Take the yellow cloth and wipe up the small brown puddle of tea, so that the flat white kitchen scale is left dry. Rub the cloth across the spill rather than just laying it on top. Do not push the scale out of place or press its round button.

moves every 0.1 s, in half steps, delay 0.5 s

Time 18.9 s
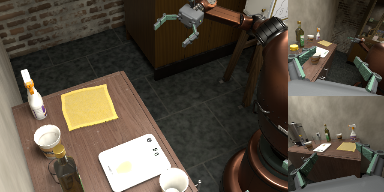C549 R523724529435510425424492565138e638764595 L577707361441514580581501559138e663769327

hold
R486506491
R466516476500500500492
R439530456 L500500500
R415542439500500500484
R400548429
R391550424500500500486
R389548423501502498500
R393546425504506495488
R400540429509512486500
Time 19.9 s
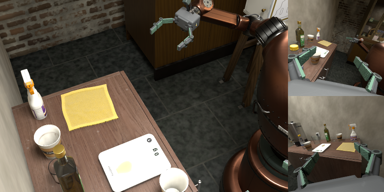C549 R517727525435510425424492565128e634765595 L577707361441514580581501559138e663769327

R411536439512520477492
R422530445518526468500
R429526450519528464491e376284546
R429522448519530462500e366306515
R427520449519530462491e360342481
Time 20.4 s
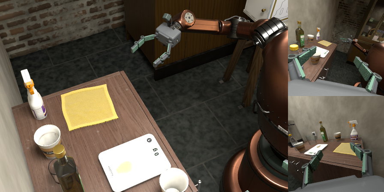C549 R494737510434512426425493566105e608764595 L577707361441514580581501559138e663769327

R430514457518530466500e368368460
R438508466517528470500e385374454
R447504471514524473500e405382452 Le495504496
R451502477513522475494e416414450 Le496502499
R452502479512520477500e419470446 Le497500503
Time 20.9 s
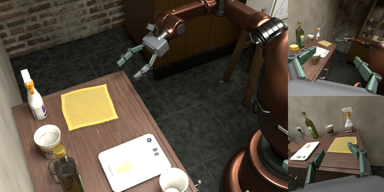C549 R480743498428535440436501577089e585730602 L577707361441514580580501559138e663769327

R453500477512520477500e415526439
R453502471512520477500e407564425
R445504462514522471500e394574404
R440508454516526467500e381562378
R433510449517528464500
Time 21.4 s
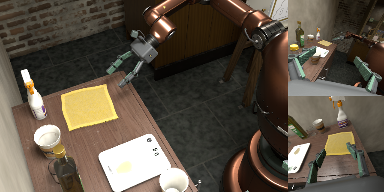C549 R468744492428554456450504586081e565711593 L577707361441514580581501559138e662769327

R431514448519528464500
R435518456519528464500
R445522464517524470500
R464520477512518479500
hold
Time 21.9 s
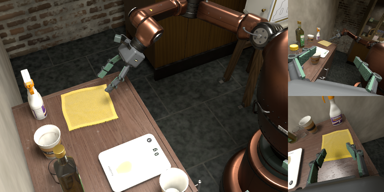C549 R457746486435571472465504593081e545723575 L577707361441514580580501559138e662769327

hold
hold
hold
R498502499
R491518497
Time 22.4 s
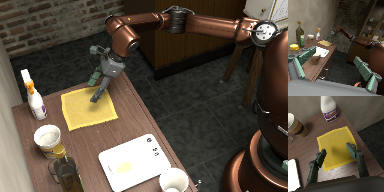C549 R447750479448584489479500598081e530723553 L577707361441514580580501559138e662769327

R481540493
R474564491
R472576490
R477570494
R484558497
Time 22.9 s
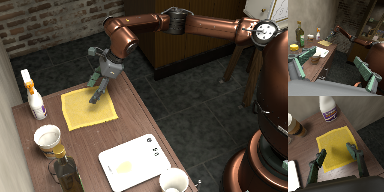C549 R447751479447584489480500598081e530723553 L577707361441514580581501559138e662769327

R492542497
R496532499
R500520500
R500512500500500500497
R500510500500500500509
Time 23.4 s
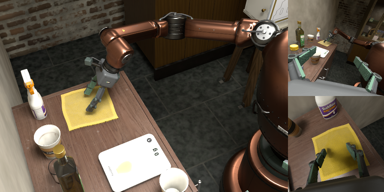C549 R442763477448584489480500598081e530729550 L577707361441514580581501559138e662769327

hold
hold
hold
R499510502501500498497
R499510502501500498509
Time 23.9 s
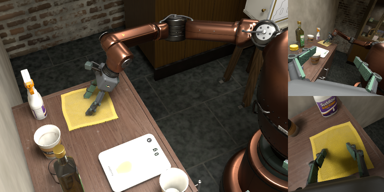C549 R441766477447584489480500598080e530730550 L577707361441514580581501559138e662769327

hold
hold
hold
R502508501501500498490
R502506501501500498490
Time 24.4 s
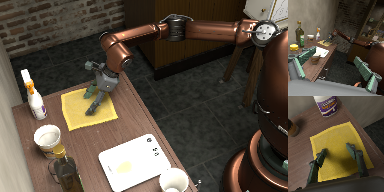C549 R441766477447584489480501598079e530730550 L577707361441514580581501559138e662769327

R502504501501500498490
R501506503501500498490
R503506503501500498490
R503506503503500499490
R504506501503500499490
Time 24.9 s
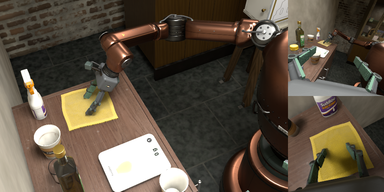C549 R442766477447584489480501598073e530730550 L577707361441514580581501559138e662769327

R504506501501500498490
R503506503500500500490
R503504503500500500490
R503504503500500500490
R502504501501500498490
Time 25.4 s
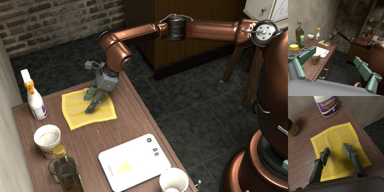C549 R442766477447584489480500598052e530730550 L577707361441514580581501559138e662769327

R502504501501500498490
R501504503503500499490
R501504503503500499490
R501504503502500501490
R500504500500500500492
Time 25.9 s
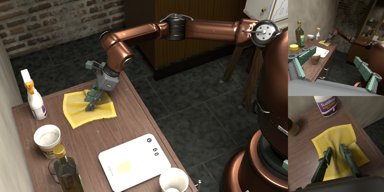C549 R442766477447584488480501598030e531730551 L577707361441514580581501559138e662769327

R500504500500500500493
R500502500501500498494
R502486501501500498495
R501458503501500498495
R503422499500496500500
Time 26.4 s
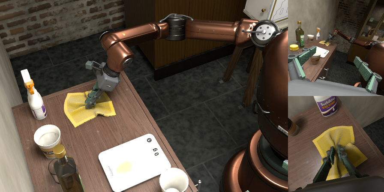C549 R442766477447584489480500598013e530730551 L577707361441514580581501559138e662769327

R505386491500492500500
R516374474500484500500
R528376450500480500500
R543398426501476498500
R555422403501474498500
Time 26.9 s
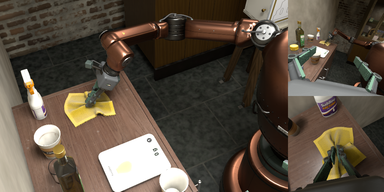C549 R442761477448584489479500598008e530728551 L577707361441514580581501559138e662769327

R565450387501474498500e481490440
R570472378500474500500e482502437
R573486375500472500500
R574492373500472500500
R569496380501474498500
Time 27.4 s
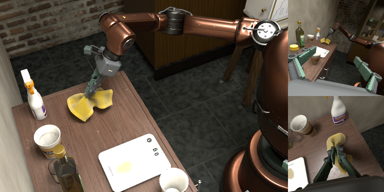C549 R448740468450585482467500595008e526719545 L577707361441514580581501559138e662769327

R562498390501476498500
R548496417500482500500
R530498451
hold
R504500495
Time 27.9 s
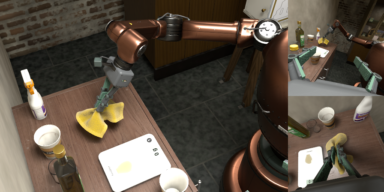C549 R461736444454585474451500587008e523719532 L577707361441514580581501559138e662769328

hold
hold
hold
hold
hold
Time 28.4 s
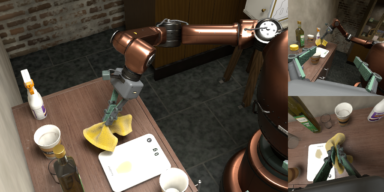C549 R467736433456585471445500583008e522719526 L577707361441514580581501559138e662769328

R501498496500498500500
R506502477500496500500
R513506451500494500500
R521518422500492500500
R525530403500490500500
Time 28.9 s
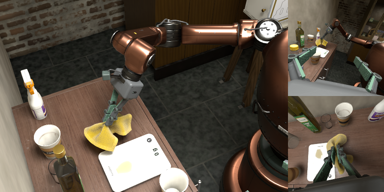C549 R467736433456585471445500583008e522719526 L577707361441514580581501559138e663769328

R525554405499488502500
R521576414499488502500
R515592439e507556468
R511598462
R507590481498496499500
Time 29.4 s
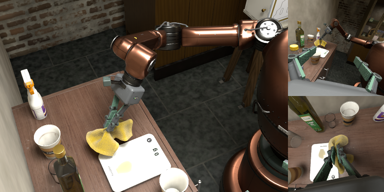C549 R469738424457585470442500581008e521719519 L577707361441514580581501559138e663769328

R505572491
R513546481
R525524464
R537510443
R545506431
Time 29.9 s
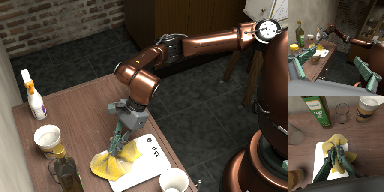C549 R472754411458585467438500578008e522728512 L577707361441514580581501559138e662769327

R546506429
R542504440
R526504475
R507504515
R489504556
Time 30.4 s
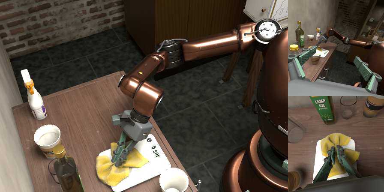C549 R477760404459585466437500578008e523731507 L577707361441514580581501559138e662769327

R479504579
R475506584
R479504573
R495504539
R513504498
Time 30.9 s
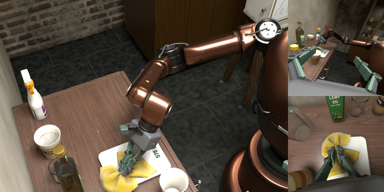C549 R481759400458584466437500578008e523731504 L577707361441514580581501559138e662769327

R532506458
R544504435
R548504430e505504432
R543504439
R526504475
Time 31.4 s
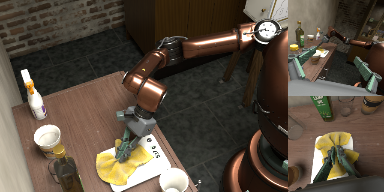C549 R478760411459584466437501578008e523732514 L577707361441514580581501559138e662769327

R505504515
R487504555
R477504579
R474504586
R478504575
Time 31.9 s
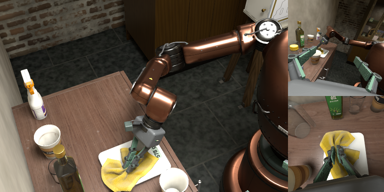C549 R486760400458585467437500578008e523732504 L577707361441514580581501559138e662769327

R495506539
R514504496
R532504458
R544504435
R548504430
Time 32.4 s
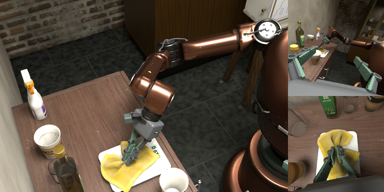C549 R483760411459584466437501578008e523733515 L577707361441514580581501559138e662769327

R543504439
R526504475
R505504517
R489504556
R479504579
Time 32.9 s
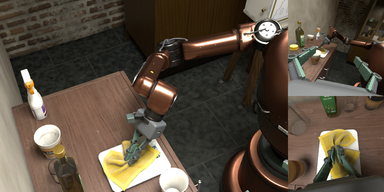C549 R488760406459585467437500578008e523732510 L577707361441514580581501559138e662769327

R475504584
R476500576e502506566
R483476554e501492540
R488446534503502499500e495476515
R485408524502506501500
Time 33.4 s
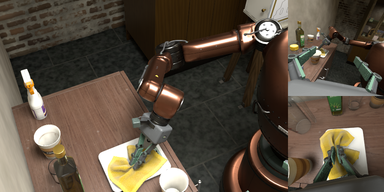C549 R490759408459584466437500578008e523733512 L577707361441514580581501559138e662769327

R477384528502510501500
R454386547500516500500
R431406569500520500500
R413438586500524500500
R403464597500526500500
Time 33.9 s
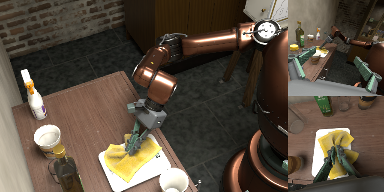C549 R486754418459585467438500578008e523730520 L577707361441514580581501559138e662769327

R404482594500526500500
R415490585500522500500
R442496558502516501500
R469498534
hold
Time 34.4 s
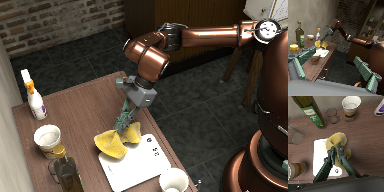C549 R474737430455585472448500585008e522720524 L577707361441514580581501559138e662769327

R497498503
hold
hold
hold
R488502523500506500500
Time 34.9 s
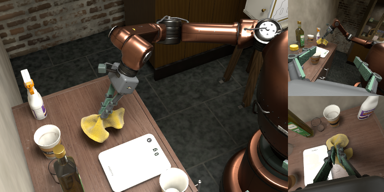C549 R463736441453585477457500590008e522718529 L577707361441514580581501559138e662769327

R472502550499510502500
R454506583499514502500
R442508607499518502500e515506560
R433512619499520502500
R433520621500522500500
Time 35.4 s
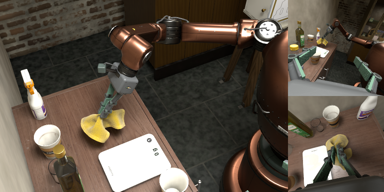C549 R462736442453585478457500590008e522718529 L577707361441514580581501559138e662769327

R435538615499522502500
R442562605499522502500
R453590585501518503500
R466608562501516503500
R479610537
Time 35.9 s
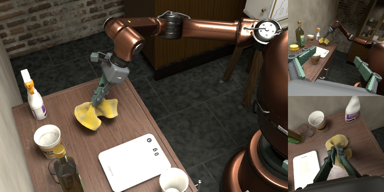C549 R452738460450585482467500595008e525718540 L577707361441514580581501559138e662769327

R491596520
R497564508
R501534503
R502514501
hold
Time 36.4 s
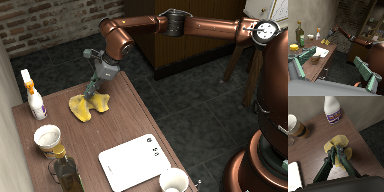C549 R443754476448584489479500598008e529724549 L577707361441514580581501559138e662769327

hold
hold
R500500500500500500537
hold
hold
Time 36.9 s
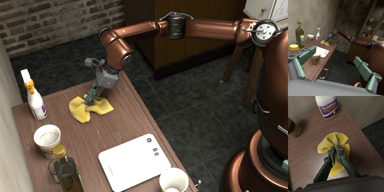C549 R442762477447584489479500598008e530728551 L577707361441514580581501559138e662769327

hold
hold
hold
hold
hold
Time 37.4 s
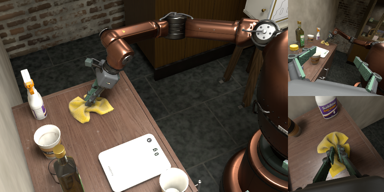C549 R442762477447584489479500598018e530728551 L577707361441514580581501559138e662769327

R502496501500500500507
R504476501
R508452503500500500519
R516420503
R528400505500500500519
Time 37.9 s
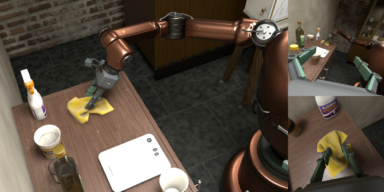C549 R442762477447584489479500598045e530728551 L577707361441514580581501559138e662769327

R538388507e496456505
R547384510501500498520
R557388512
R562394515501500498513
R561410515
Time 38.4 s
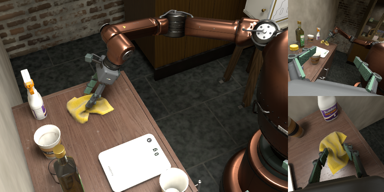C549 R444753478447584489479500598069e530724551 L577707361441514580581501559138e662769327

R550428513
R533454507
hold
hold
hold
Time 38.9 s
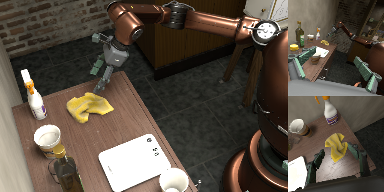C549 R455732480447584489479500598095e530715554 L577707361441514580581501559138e662769327

hold
hold
hold
hold
hold
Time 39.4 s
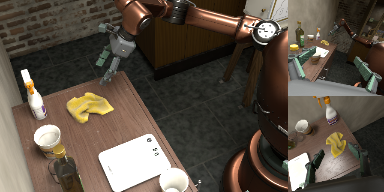C549 R459726481448584489479500598095e530712555 L577707361441514580581501559138e662769327

hold
hold
hold
hold
hold
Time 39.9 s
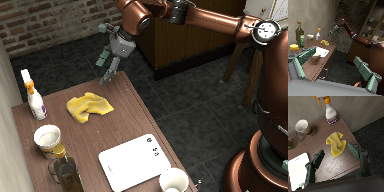C549 R459726481448585489479500598095e530712555 L577707361441514580581501559138e662769327

hold
hold
hold
hold
hold
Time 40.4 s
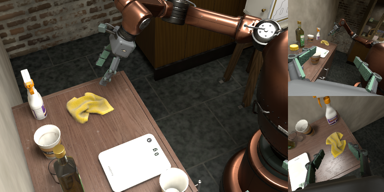C549 R459726481448585489479500598095e530712555 L577707361441514580581501559138e662769327

hold
hold
hold
hold
hold
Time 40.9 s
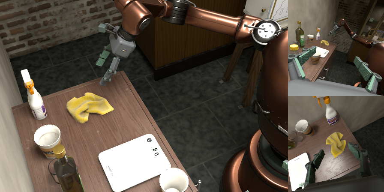C549 R459726481448585489479500598095e530712555 L577707361441514580581501559138e662769327

done
